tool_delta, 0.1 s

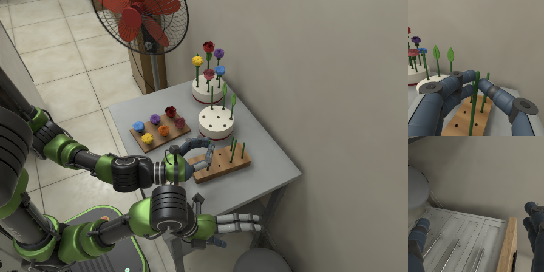R 100 715 272, 87 49 7, 49 -87 4, 126, tips 0 -75 146, 12 74 147, -12 74 147. L 23 653 503, 72 3 69, 69 2 -72, 2, tips 0 11 146, 12 -8 147, -12 -9 147. Base. Camera 1606, 2 77 64, 100 -2 0

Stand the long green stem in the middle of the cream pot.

R500500500500500500500i500500500m500500500 L500500500500500500498t500492497i500506498m500506498 B500500500
